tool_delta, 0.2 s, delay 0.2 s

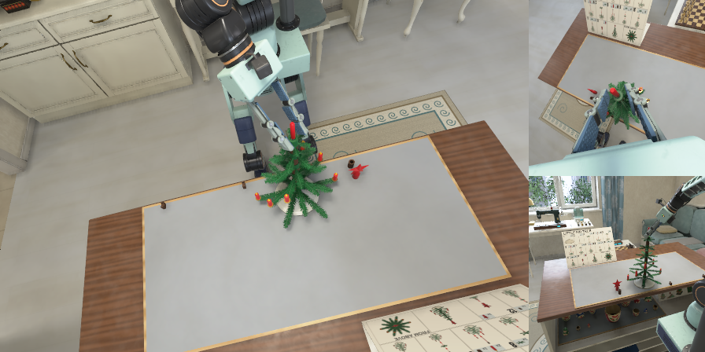R -6 488 328, 44 82 -37, -64 0 -77, 37. Camera 849, -12 90 43, 99 13 0

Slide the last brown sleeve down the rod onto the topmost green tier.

R503500480499499502497
